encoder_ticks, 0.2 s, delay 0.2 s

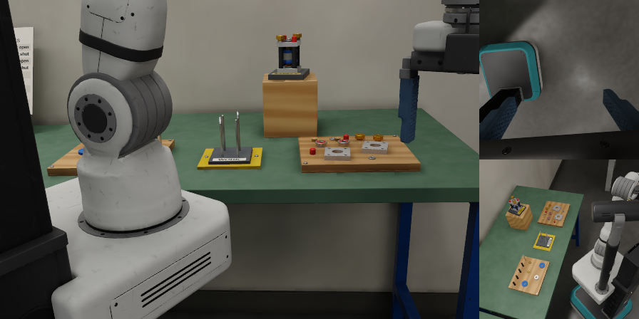R joints 73 11 114 0 56 -73, 189 -419 229, 0 0 -100, 0 -100 0, 110. Torso joints 522. Base. Camera -334 -543 383, 72 61 -33, 63 -78 -4
2877,2170,3340,2050,2682,1217,110,522,0,0,2048

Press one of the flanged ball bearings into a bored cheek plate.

2857,2158,3348,2050,2686,1232,110,522,2,0,2048
